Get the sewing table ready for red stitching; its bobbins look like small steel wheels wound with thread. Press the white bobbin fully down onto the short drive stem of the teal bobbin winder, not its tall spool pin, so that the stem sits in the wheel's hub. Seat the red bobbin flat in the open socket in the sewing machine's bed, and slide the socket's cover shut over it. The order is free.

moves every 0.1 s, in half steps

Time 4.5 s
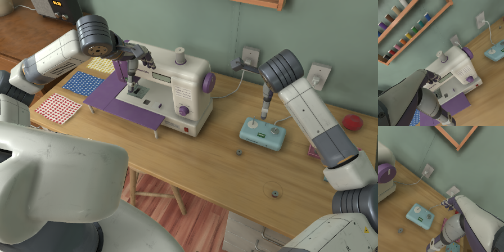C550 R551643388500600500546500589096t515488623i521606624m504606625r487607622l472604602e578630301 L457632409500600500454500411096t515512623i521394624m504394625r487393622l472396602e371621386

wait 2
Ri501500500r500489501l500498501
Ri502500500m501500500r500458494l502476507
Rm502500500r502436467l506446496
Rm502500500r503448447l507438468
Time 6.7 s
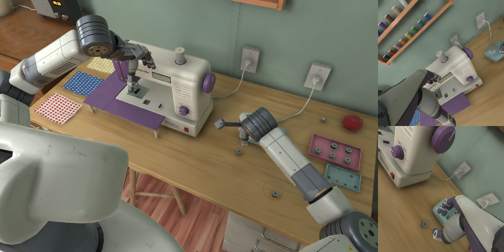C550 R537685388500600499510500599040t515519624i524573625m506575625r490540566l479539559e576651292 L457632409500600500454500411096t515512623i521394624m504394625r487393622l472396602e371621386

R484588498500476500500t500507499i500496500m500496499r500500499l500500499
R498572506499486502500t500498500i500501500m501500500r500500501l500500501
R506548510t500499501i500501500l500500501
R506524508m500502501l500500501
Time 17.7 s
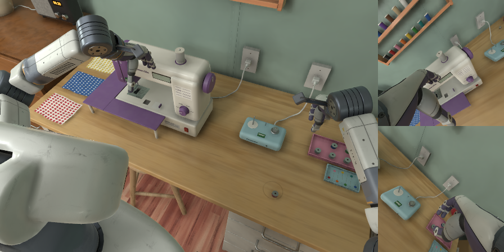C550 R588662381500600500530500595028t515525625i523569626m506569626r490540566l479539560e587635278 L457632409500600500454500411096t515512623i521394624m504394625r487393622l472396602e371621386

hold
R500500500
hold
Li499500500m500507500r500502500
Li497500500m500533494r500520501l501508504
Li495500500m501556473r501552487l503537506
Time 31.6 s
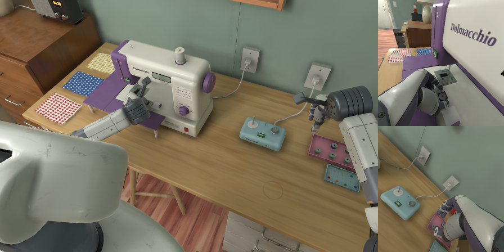C550 R588662381500600500530500595028t515525625i523569626m506569626r490540566l479539560e587635278 L447690442537573558584500446015t516474624i515432625m506458571r490459561l478461555e378672364

L524472486504500507500m500500502r500502503
L543480478506500510500m500498503r500500502
L558490476506500510500m500499502l500500502
L558500476506500510500
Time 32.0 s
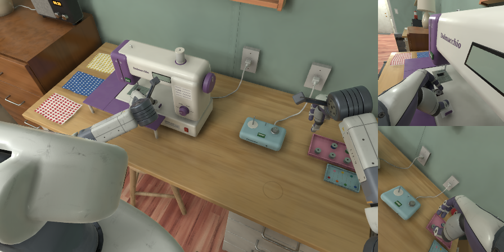C550 R588662381500600500530500595028t515525625i523569626m506569626r490540566l479539560e587635278 L452686439534573560584506446015t515475625i515432625m507457573r490460565l479461558e385673367

L546508483504500507500m500500501
L525520490e523506500
L507522498e504502499
L493516504
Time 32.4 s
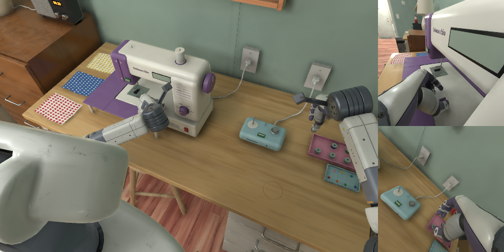C550 R588662381500600500530500595028t515525625i523569626m506569626r490540566l479539560e587635278 L460689436530573561584510446016t515475625i515432625m507457574r490460566l479461559e390675367

L483508508
L476502512
L472500513
L467500516
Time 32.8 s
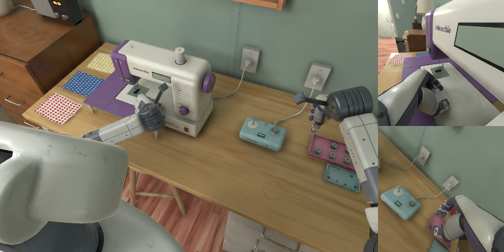C550 R588662381500600500530500595028t515525625i523569626m506569626r490540566l479539560e587635278 L457690438531573561584510446016t515475625i515432625m507457574r490460566l479461559e387674367

L469500517t499499500
L471500517
L474500514
L477500510
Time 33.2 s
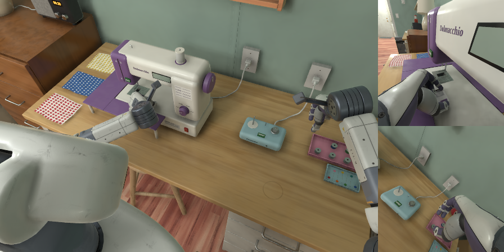C550 R588662381500600500530500595028t515525625i523569626m506569626r490540566l479539560e587635278 L450690441531573561583510446017t515476625i515432625m507457574r490460566l479461559e382673366

L481500508t500498499e485490502
L488500507
L490500506
L491500504
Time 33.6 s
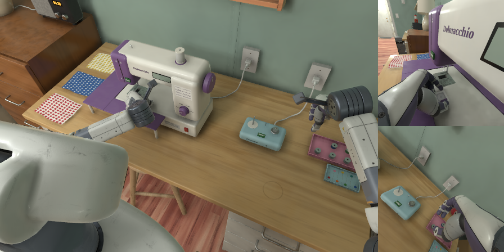C550 R588662381500600500530500595028t515525625i523569626m506569626r490540566l479539560e587635278 L447690443531573561584510446016t515475624i515432625m507457574r490460566l479461559e379672366

L491500504
L493500504t499497500
L493500504
L491500504t499494499
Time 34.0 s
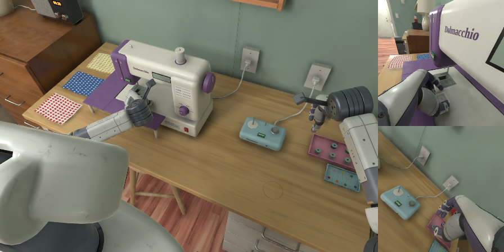C550 R588662381500600500530500595028t515525625i523569626m506569626r490540566l479539560e587635278 L447690443531573561583510446019t515478625i515432625m507457574r490460566l479461559e378671366

L491502504t500492499
L493502504t500491499
Lt500489498
Lt499488498
Lt499487498
L497500503t499493498i499494500
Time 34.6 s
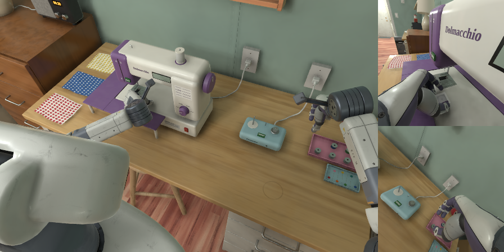C550 R588662381500600500530500595028t515525625i523569626m506569626r490540566l479539560e587635278 L446690443531573561583510446021t515480625i515432625m507457574r490460566l479461559e378671366

L509498496
L520494487
L517474475t500495499i500498500
L505454464t500502500e497492505
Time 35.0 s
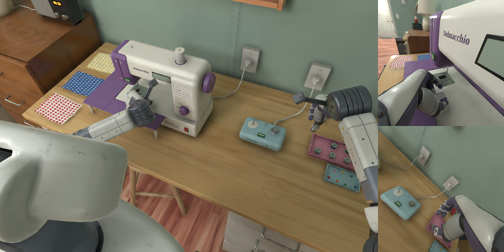C550 R588662381500600500530500595028t515525625i523569626m506569626r490540566l479539560e587635278 L449687440531573561584510446018t514474623i515426625m507457574r490460566l479461559e380672366

L486444443t500506501e477488500
L471448422t500506501e463490490
L463452412e458492485
L463454412t501502500e462490486
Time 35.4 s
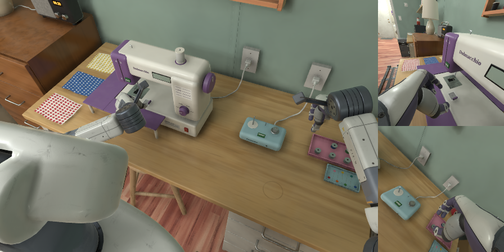C550 R588662381500600500530500595028t515525625i523569626m506569626r490540566l479539560e587635278 L443676425531573561583510446024t514479624i515426625m507457574r490460566l479461559e374670365

L469464428e470492488
L480476449e482496491
L489488472e493498496
Le498498499
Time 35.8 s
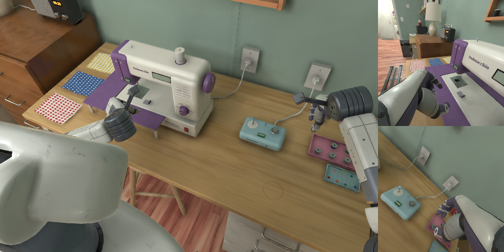C550 R588662381500600500530500595028t515525625i523569626m506569626r490540566l479539560e587635278 L439672416531573561584510446024t515480624i515426625m507457574r490460566l479461559e369669363

hold
hold
hold
hold
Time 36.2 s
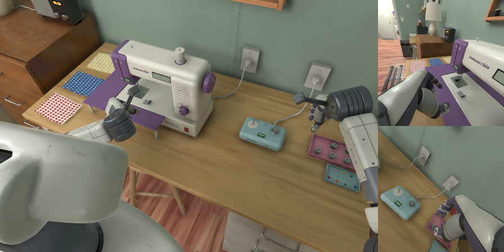C550 R588662381500600500530500595028t515525625i523569626m506569626r490540566l479539560e587635278 L439672416531573561584510446024t515480624i515426625m507457574r490460566l479461559e369669363

hold
hold
hold
hold
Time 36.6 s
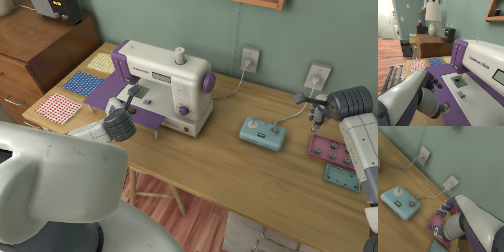C550 R588662381500600500530500595028t515525625i523569626m506569626r490540566l479539560e587635278 L439672416531573561584510446024t515480624i515426625m507457574r490460566l479461559e369669363

done
